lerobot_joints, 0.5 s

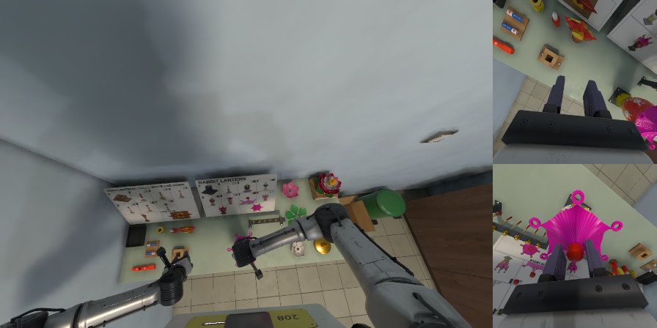R joints 35 14 -111 103 28 -79 -116, 167 9 217, 0 0 -100, -68 73 0, 34. L joints -6 57 -75 122 -18 -73 -69, 147 280 239, 38 16 -91, 39 -92 0, 34. Torso joints 732. Base. Camera 219 -4 1058, 40 -2 -91, -6 -100 0
{"right_j1.pos": 35.3, "right_j2.pos": 13.8, "right_j3.pos": -111.1, "right_j4.pos": 103.3, "right_j5.pos": 28.3, "right_j6.pos": -78.5, "right_j7.pos": -115.6, "right_grip.pos": 36, "left_j1.pos": -6.0, "left_j2.pos": 56.7, "left_j3.pos": -75.3, "left_j4.pos": 122.2, "left_j5.pos": -18.1, "left_j6.pos": -72.5, "left_j7.pos": -68.8, "left_grip.pos": 36, "t1.pos": 731.9, "forward.pos": 0.0, "left.pos": 0.0, "turn_left.pos": 0.0}

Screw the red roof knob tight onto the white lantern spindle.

{"right_j1.pos": 43.7, "right_j2.pos": 9.9, "right_j3.pos": -121.1, "right_j4.pos": 103.4, "right_j5.pos": 33.5, "right_j6.pos": -73.2, "right_j7.pos": -141.2, "right_grip.pos": 22, "left_j1.pos": -6.0, "left_j2.pos": 56.7, "left_j3.pos": -75.3, "left_j4.pos": 122.2, "left_j5.pos": -18.1, "left_j6.pos": -72.6, "left_j7.pos": -68.8, "left_grip.pos": 36, "t1.pos": 731.9, "forward.pos": 0.0, "left.pos": -0.1, "turn_left.pos": 0.0}
